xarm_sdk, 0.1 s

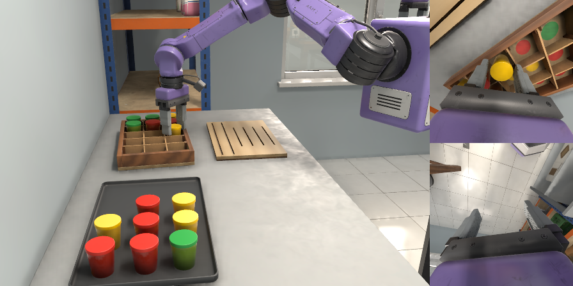R 383 -398 301, 0 0 -100, 0 100 0, 94. L 497 513 58, 0 0 -100, -40 92 0, 56. Base. Camera -525 1014 425, 79 -50 -35, -53 -85 -1
right.set_servo_cartesian([382.7, -398.2, 301.2, 180.0, 0.0, -179.9])
right.set_gripper_position(850)
left.set_servo_cartesian([497.0, 513.5, 58.1, 179.8, -0.2, -156.5])
left.set_gripper_position(504)
base.move(0.0, 0.0, 0.0)

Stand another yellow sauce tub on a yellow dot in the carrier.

right.set_servo_cartesian([382.7, -398.0, 301.3, 180.0, 0.0, -179.9])
left.set_servo_cartesian([496.9, 513.6, 64.3, 179.8, -0.1, -156.5])
base.move(0.2, 0.0, 0.0)
